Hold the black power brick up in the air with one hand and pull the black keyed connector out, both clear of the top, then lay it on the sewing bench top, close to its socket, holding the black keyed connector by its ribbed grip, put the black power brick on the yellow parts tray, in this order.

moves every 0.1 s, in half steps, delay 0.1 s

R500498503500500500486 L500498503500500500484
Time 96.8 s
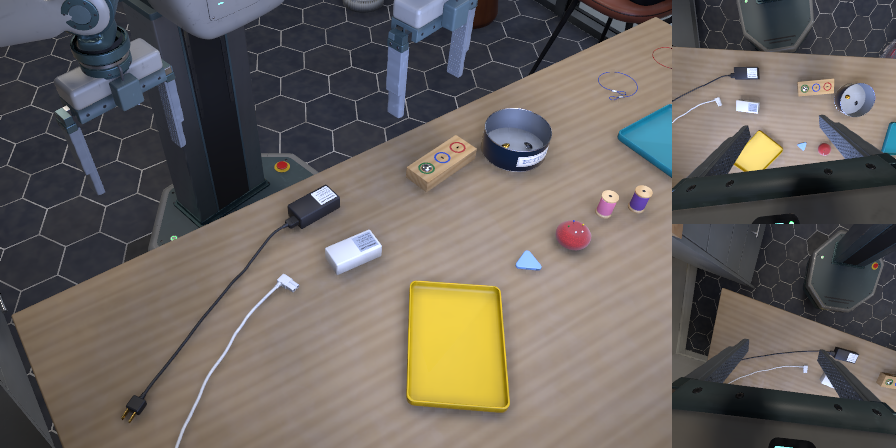C549 R426668425500600500571500571128e343615426 L532661457500600500571500571128e567605534

R507502504500508500500 L490510504496512502500
R520508508501518501473 L475530506490530507469
R531514511504530501500 L461552510483550512500
R543518513504538501485 L449568513481564515460
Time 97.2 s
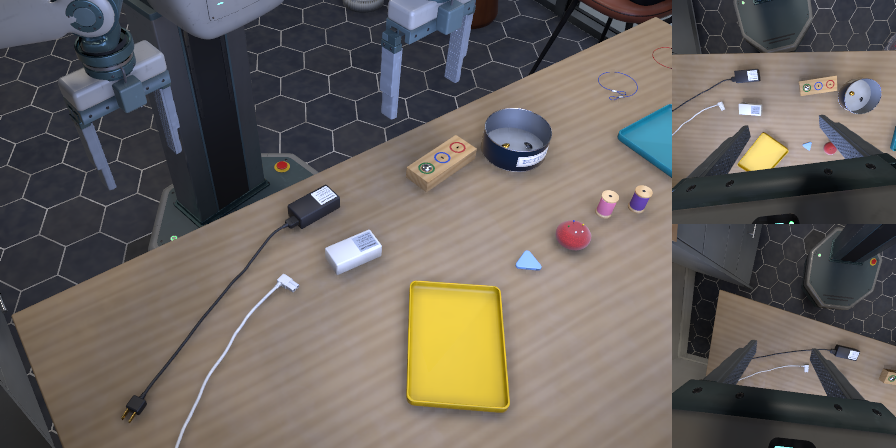C549 R428669426500600501575500566099e344615425 L530664457498600497577503563127e568607535

R547522512506544500500 L442578514476572516467
R548522513506546500486 L435580513475578515500
R548524513504546498500e542490479 L435580513471578513500e530590523
R548522513504546498500 L435578513469578512500e525588523
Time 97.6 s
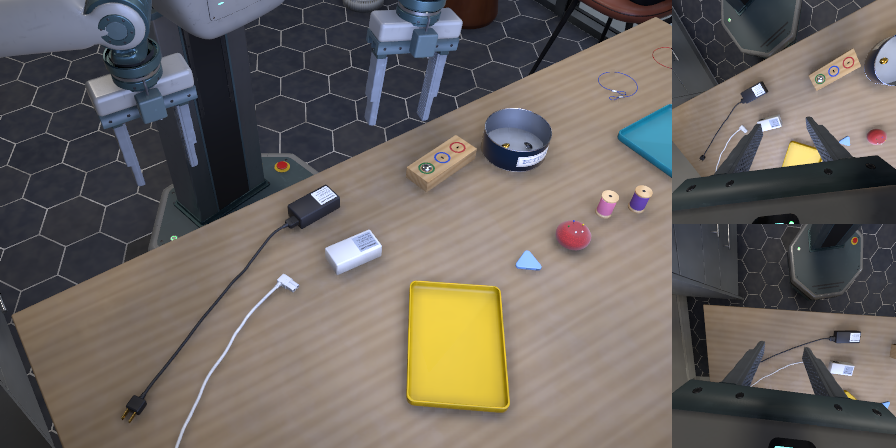C549 R436673427500600504589498545070e350610422 L520677459486598487595517525080e574620538

R548522513506546497500 L437578514466576509500
R548522513506546497500 L437576514465576508500
R550522514506544497500 L438576513461576507500
R551524513506544497500 L437578514458574504500
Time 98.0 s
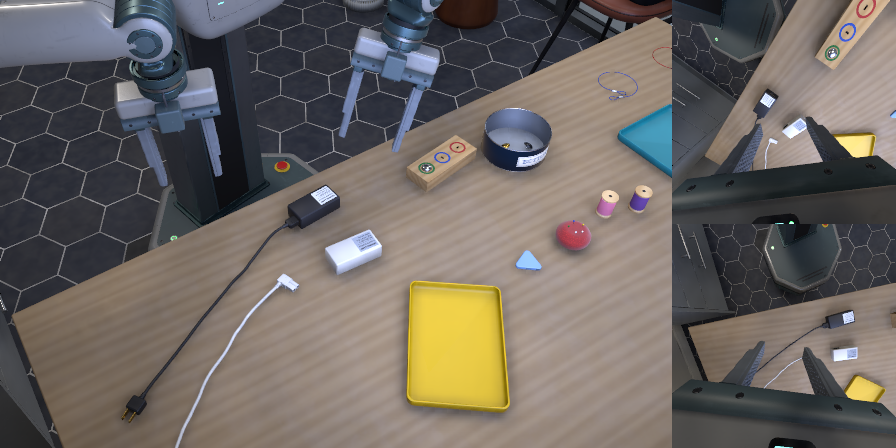C549 R444677429502600507598497520070e357608419 L510690461473594478595522477080e578635543

R551524513506544497500 L435580513453572503500
R550524511506546497500e542486488 L434580514452568501500
R548522513504546496500 L437576514455560501500
R550522511504546496500 L445566514459550502500
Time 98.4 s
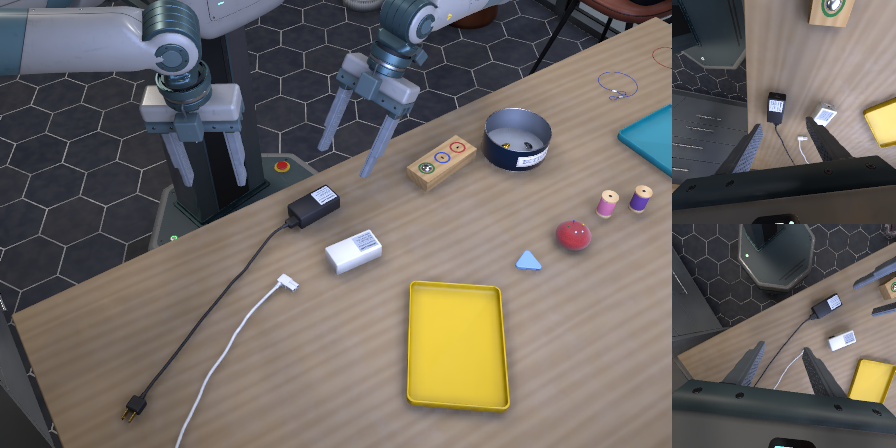C549 R452682431505599510600496494070e364607417 L499704463461586468576511436080e580652548

R547520512504542496500 L459546511469534504500
R541518509503538497500 L478524506482520502500
R528512508503526497500
R517506505500514497500
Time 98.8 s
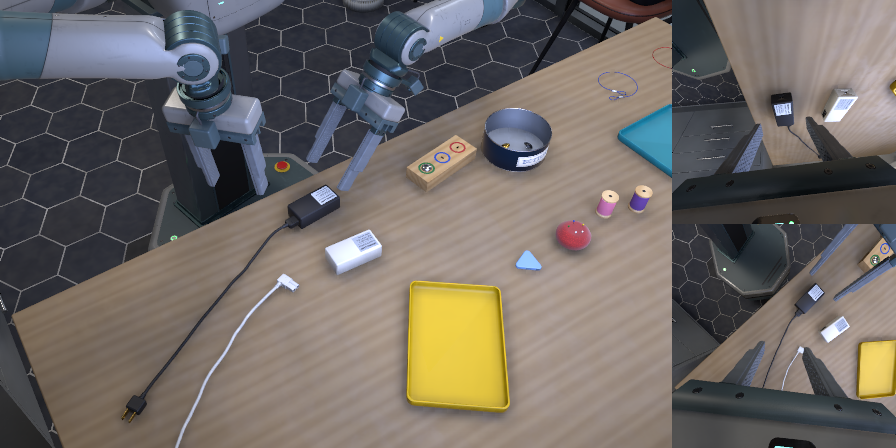C549 R460686432509599510595494470070e370605415 L492712464453580463562500421080e580664553

hold
R502498504
hold
hold
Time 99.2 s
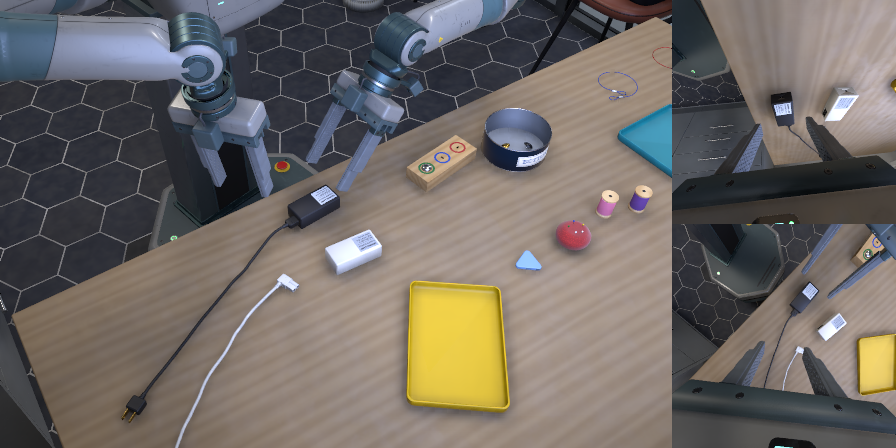C549 R462686432510599510594493466070e372605414 L492712464453580463561500421080e579664553

hold
hold
R499496504
L499496504
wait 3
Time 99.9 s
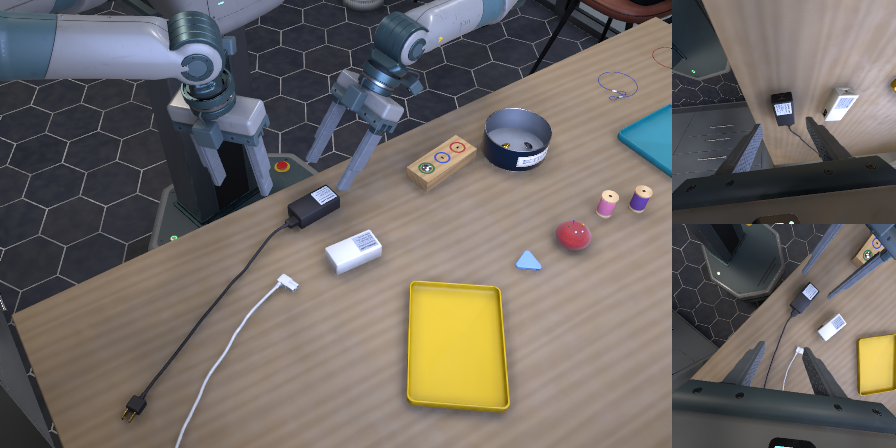C549 R461686433510599510594493466070e371605415 L492712464453580463562500421080e580664553

R513504504501512501500 L497520497500500500493
R526512508504524501500e531512488 L493542493499500501486
R540520510507536501500 L486566489
R544522512509540503500 L483574486499500501491e479546491
R541520509507538501500 L480568486e478536485
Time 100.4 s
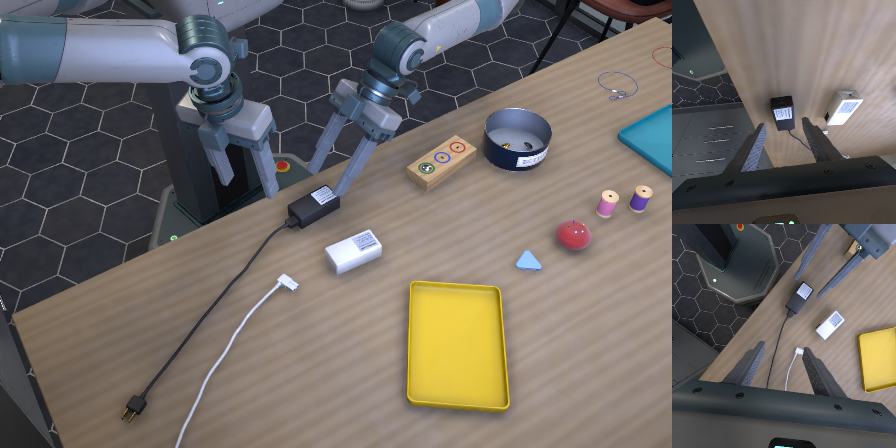C549 R465688433511599510590495456070e375606413 L491717463452580463561500421066e578668553

R534516508506532500500 L483554489e481530488
R521508507 L489532495
hold
hold
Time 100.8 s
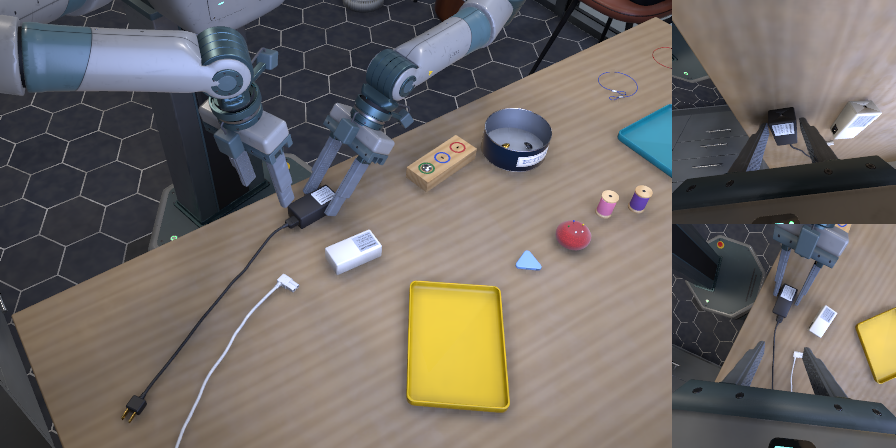C549 R471691434512599512579498439070e381606412 L488727460452579463561500421057e575673551

L500498503500500500460
R500498503500500500500 L500498503500500500460
L501498501500500500460
L501498501500500500490
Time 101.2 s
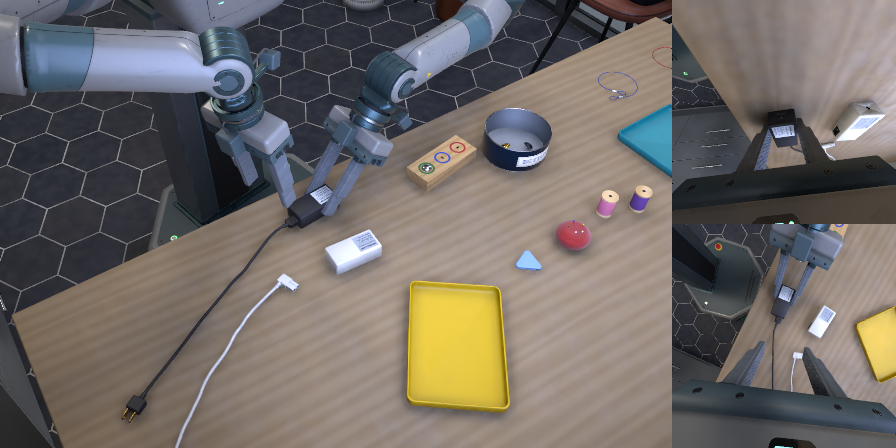C549 R471691434513598512579498439070e381606412 L488728460452579463561500421044e575674551

L501498501500500500490
L500498503500498500490
hold
hold
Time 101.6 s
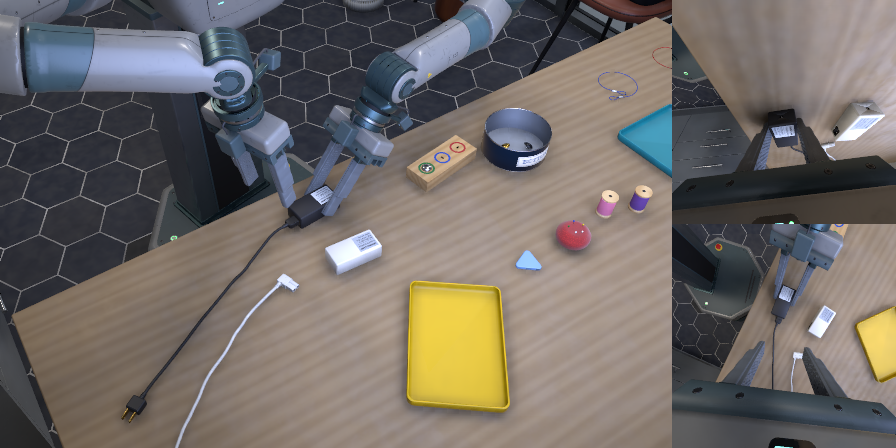C549 R471691434512598512579498439070e381606412 L488728460452579463562500421045e575674551

hold
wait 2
R509506508500506500500 L499470501
R520514514503512500472 L501438499
R536524520503518500500 L512404490500496500500
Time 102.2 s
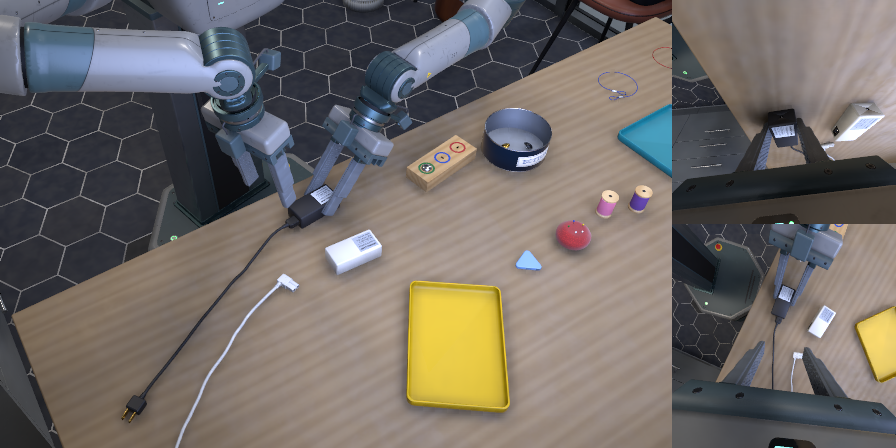C549 R472691434513598512578498438070e382606412 L488727460452579462562500422045e575673551

R546528524504520498500 L524390481500494500500
R545528526503520500500 L535398472500490500500
R537522522503518500500 L536420471500490500500
R524512515 L526452478500492500500
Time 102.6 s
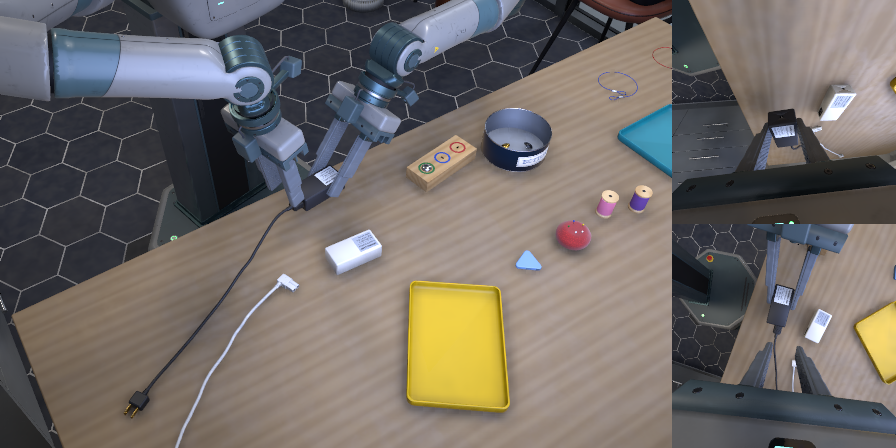C549 R478696438514598513571499430042e389606410 L491711457454580461565500424045e577664548

R512504508501506499500
L504490498
R500498503
hold
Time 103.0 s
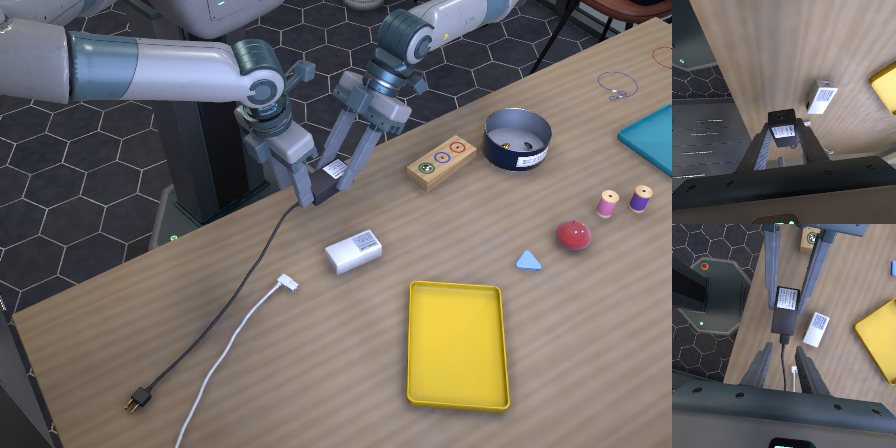C549 R481698439514598513568500426042e393607410 L495705454455580460567500426045e578660547

hold
R504508507
R506518511501500499500
R509530514e521514495
